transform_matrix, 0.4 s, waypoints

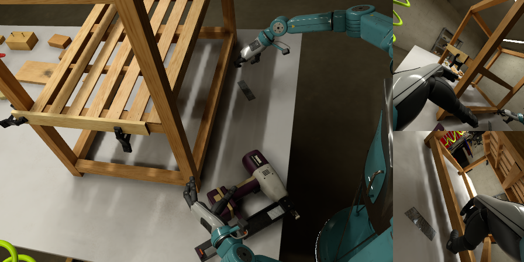R 593 -501 125, 31 -15 -94, 80 57 17, 27, tips 16 18 106, 16 76 107, 6 44 74. L 567 173 329, 0 -98 -20, -100 2 -9, 96, tips 15 12 123, 21 -106 124, 4 -106 125. Camera 357 616 1210, 27 -55 -79, -96 -23 -16
right matrix: -0.513 0.801 0.307 0.593 0.805 0.574 -0.152 -0.501 -0.298 0.169 -0.940 0.125; gripper: 0.027; thumb: 0.016 0.018 0.106; index: 0.016 0.076 0.107; middle: 0.006 0.044 0.074
left matrix: -0.096 -0.995 -0.004 0.567 -0.199 0.023 -0.980 0.173 0.975 -0.093 -0.200 0.329; gripper: 0.096; thumb: 0.015 0.012 0.123; index: 0.021 -0.106 0.124; middle: 0.004 -0.106 0.125

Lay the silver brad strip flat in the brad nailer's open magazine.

right matrix: -0.513 0.801 0.308 0.593 0.805 0.574 -0.151 -0.501 -0.297 0.170 -0.939 0.091; index: 0.016 0.076 0.108
left matrix: -0.100 -0.995 -0.004 0.566 -0.200 0.024 -0.980 0.172 0.975 -0.097 -0.201 0.295
